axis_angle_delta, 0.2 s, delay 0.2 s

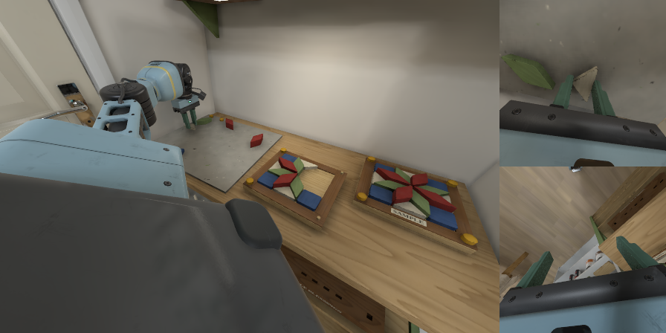R 412 -131 1062, 0 0 -100, 0 100 0, 110. L 204 862 861, 1 1 -100, -77 -64 -1, 32. Base. Head 68 39. Camera 181 80 1202, 29 72 -63, 93 -37 0

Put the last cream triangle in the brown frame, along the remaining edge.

right position: 0.0 0.0 0.0
left position: 3.3 -6.1 3.8; rotation: -0.02 0.00 1.00 10.0; gripper: 2.3
base: 0.0 0.0 0.0
head: -0.2 0.0
